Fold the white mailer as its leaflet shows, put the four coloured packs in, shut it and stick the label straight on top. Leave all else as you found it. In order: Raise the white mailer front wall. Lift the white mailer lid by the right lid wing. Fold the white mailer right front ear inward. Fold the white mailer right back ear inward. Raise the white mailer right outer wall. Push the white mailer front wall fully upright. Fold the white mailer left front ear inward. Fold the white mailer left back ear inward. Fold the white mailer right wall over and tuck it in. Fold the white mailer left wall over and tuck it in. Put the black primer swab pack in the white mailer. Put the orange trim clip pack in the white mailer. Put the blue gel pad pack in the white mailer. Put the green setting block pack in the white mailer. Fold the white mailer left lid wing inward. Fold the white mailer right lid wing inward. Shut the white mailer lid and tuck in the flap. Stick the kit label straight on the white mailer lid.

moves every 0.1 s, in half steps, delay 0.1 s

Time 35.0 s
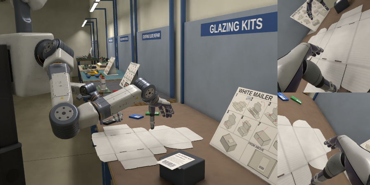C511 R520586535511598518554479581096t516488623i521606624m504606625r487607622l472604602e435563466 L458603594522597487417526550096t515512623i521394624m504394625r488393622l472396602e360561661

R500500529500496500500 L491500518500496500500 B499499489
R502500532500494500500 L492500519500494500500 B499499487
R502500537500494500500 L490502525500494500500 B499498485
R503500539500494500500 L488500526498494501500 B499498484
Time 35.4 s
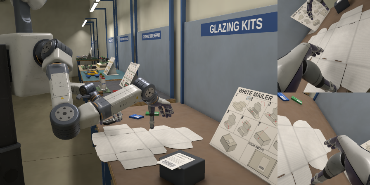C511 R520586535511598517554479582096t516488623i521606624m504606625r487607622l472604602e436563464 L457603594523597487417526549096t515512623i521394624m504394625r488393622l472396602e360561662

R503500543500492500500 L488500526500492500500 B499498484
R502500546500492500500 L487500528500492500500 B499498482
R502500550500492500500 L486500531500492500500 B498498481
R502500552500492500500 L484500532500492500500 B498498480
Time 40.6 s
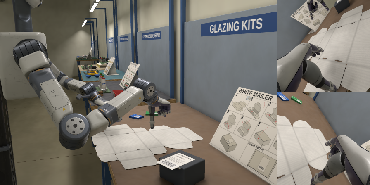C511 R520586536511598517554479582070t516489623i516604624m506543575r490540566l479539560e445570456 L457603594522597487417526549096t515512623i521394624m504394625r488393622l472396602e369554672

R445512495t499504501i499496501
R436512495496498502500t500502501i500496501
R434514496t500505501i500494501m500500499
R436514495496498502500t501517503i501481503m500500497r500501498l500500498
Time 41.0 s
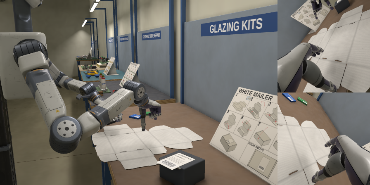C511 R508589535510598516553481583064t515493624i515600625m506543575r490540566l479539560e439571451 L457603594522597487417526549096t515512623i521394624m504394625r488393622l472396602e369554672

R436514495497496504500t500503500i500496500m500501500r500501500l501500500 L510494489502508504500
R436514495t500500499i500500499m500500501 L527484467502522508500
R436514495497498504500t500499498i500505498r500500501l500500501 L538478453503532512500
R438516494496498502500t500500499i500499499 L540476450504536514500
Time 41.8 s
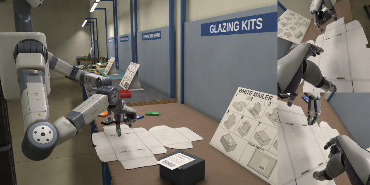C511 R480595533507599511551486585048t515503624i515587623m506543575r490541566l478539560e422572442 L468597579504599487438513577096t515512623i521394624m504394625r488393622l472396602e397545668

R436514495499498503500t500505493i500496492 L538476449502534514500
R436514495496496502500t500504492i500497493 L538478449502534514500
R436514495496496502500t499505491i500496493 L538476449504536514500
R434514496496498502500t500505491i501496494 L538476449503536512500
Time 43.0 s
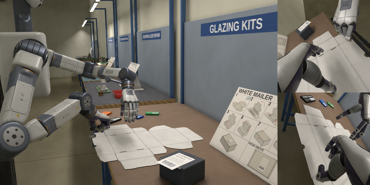C511 R452601531504600508548491587025t516518607i517574607m506543573r490540565l479539559e401569435 L480589562484599493472502596096t515512623i521394624m504394625r488393622l472396602e425539646

hold
Ri500501500
hold
hold
hold
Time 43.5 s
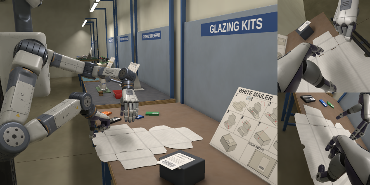C511 R452601531504600508548491587027t516517607i516576607m506543574r490540566l479539560e401569435 L480589562484599493472502596096t515512623i521394624m504394625r488393622l472396602e425539646

hold
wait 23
R490532511 L503524492
R481562525 L505550482
R476578529 L506572475
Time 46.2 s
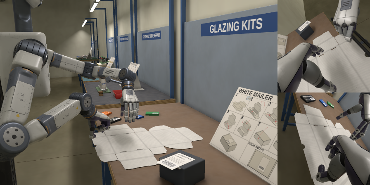C511 R452603532504600508548491587028t516517607i516576607m506543574r490540566l479539560e400570436 L480590562485599493472502596096t515512623i521394624m504394625r488393622l472396602e425540646

R480570527e463526533 L506578475
R486544518e474518524 L504578476
R494514507 L506568480500500500500
R500502500 L503556488e501520475
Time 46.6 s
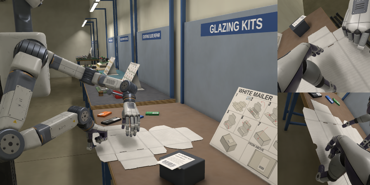C511 R448617538504600508548491587028t516517607i516576607m506543574r490540566l479539560e393575442 L481606557484598493472502596096t515512623i521394624m504394625r488393622l472396602e426548638

L502544495
L501530502
L500524500
L500520500
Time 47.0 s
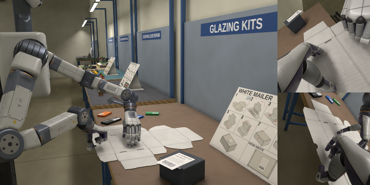C511 R448617538504600508548491587028t516517607i516576607m506543574r490540566l479539560e393575442 L482616555484598493473502596096t515512623i521394624m504394625r488393622l472396602e426552634

L498528501
L498534501
L496542502
L495542504t499498501m498497502
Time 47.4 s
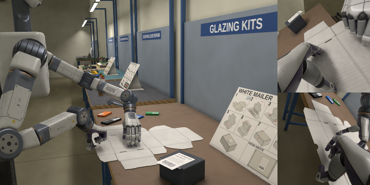C511 R447617538505600508548491587028t516517607i516576607m506543574r490540566l479539560e393575442 L482616554486599491472505596096t516514622i521394624m505396624r488393622l472396602e425553633

Lm497495502
L496542506t498496501
Lt498496501m496494502
Lt498495501m496493502
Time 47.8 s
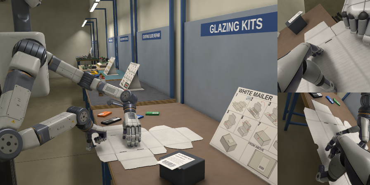C511 R447617538505600508548491587028t516517607i516576607m506543574r490540566l479539560e393575442 L482617554486599491472505596096t516515622i521394624m506397624r488393622l472396602e425553633

Lm496492502
Lt497494502m495492502
R508502498 Lm495491501
R513502498 Lt497494501
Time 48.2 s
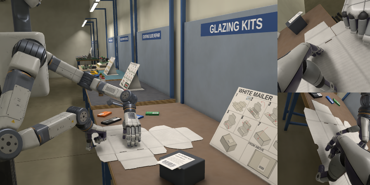C511 R447617538505600508548491587028t516517607i516576607m506543574r490540566l479539560e393575442 L482616554487599490472506596096t516514622i521394624m505397625r488393622l472396602e425553634

R514504498 Lt497494501m495490500
R513504498 L497544504m495490500
Lm494490500
Lt497493501m494489499
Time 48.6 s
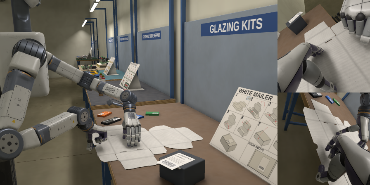C511 R448617538505600508548491587028t516517607i516576607m506543574r490540566l479539560e394575442 L482616555487599490472506596096t516513622i521394624m505396626r488393622l472396602e425553634

Lt497494501
Lm494489499
hold
hold
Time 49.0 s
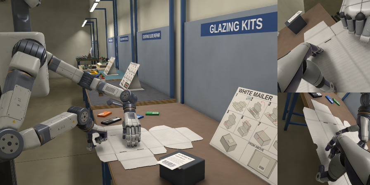C511 R448617538505600508548491587028t516517607i516576607m506543574r490540566l479539560e394575442 L482616555486599492473504596096t516513622i521394624m503390625r488393622l472396602e425553634

Lt496494501m496496501
Lm496497501
Lm497498501
Lm497499501
hold
Lm497500501
Lm498501501
hold
R508508498 Lt495494501m498502501
R511516499 Lm498503502
R512522501
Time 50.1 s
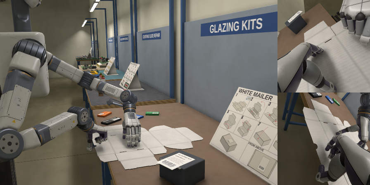C511 R448617538505600508548491587028t516517607i516576607m506543574r490540566l479539560e394575442 L482617555486599492472504596096t516513622i521394624m503390624r488393622l472396602e425553634

R512524501 Lm498504502
R514520502 Lt495493501m498504502
R520510504 L495542504m498505502
R520504504 L493542503
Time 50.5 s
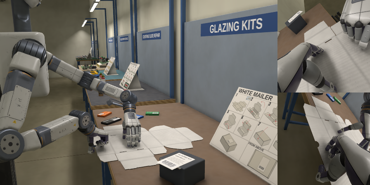C511 R449621538505600508548491587028t516517607i516576607m506543574r490540566l479539560e394576443 L482617554487599492472504596096t516514622i521394624m503391624r488393622l472396602e425553633

R520504504 L493544503t495493501m499506503
R521504503 L490544502
R524504504 L490544502m500507503
R521506503 L490544502m501508503
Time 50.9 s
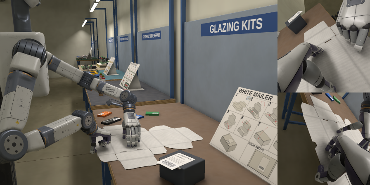C511 R452621539504600508548491587029t518516607i516576607m506543574r490540566l479539560e396577444 L482617554487599492472504596096t514514622i521394624m502390624r488393622l472396602e425553634

Rt496503499 Lm502509503
R517506503t494504499 Lt498494501
Lt499494501m503510504
Rt493505498 Lm503511504
Rt492506498 Lt500494501
Rt491506498 Lm504512503
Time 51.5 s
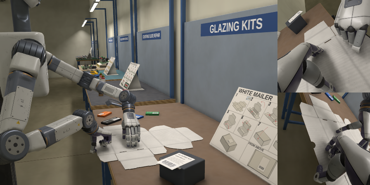C511 R452621539504600507549492587030t520515607i516576607m506543574r490540566l479539560e397577444 L482617554488599492471505596096t513514622i521394624m502390625r488393622l472396602e424553634

R520506504t491506498 Lt501494501
R522506505t491506498 Lt501493501m504513503
R525506506t490506498 Lt501493501m504513503
Lm504514503
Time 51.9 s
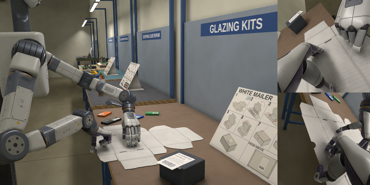C511 R452621539504600507549492587029t519516607i516576607m506543574r490540566l479539560e397577444 L482617554488599492471505596096t513515621i521394624m503391625r488393622l472396602e424553634

R525508506t489507497 Lt502493501
Rt488508497 Lm504515503
Lm505516503
Rt488508497 Lt502493502
R527508505t487509496 Lt503493502m505517503
hold
R527506505 Lm505517503
R527500505t487509496 Lt503492502m504517503
R525492506 Lt504492502m504518503
